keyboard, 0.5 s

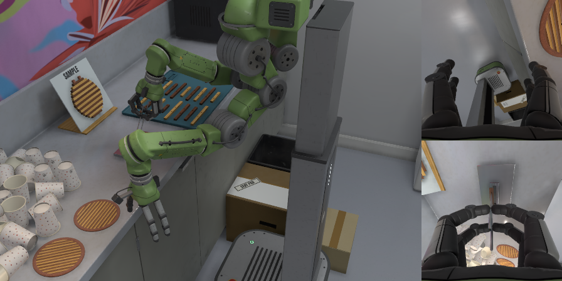R -262 803 1352, -33 94 4, 86 32 -39, 0, tips 18 -9 130, 18 7 130, -18 7 130, -18 -8 130. L -206 897 929, 0 100 0, -60 0 80, 126, tips 18 74 147, 18 -74 147, -18 -74 147, -18 74 147. Base. Camera 940, -2 56 83, 100 3 0

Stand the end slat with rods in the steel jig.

R> d1 f5 w1 k1 e2
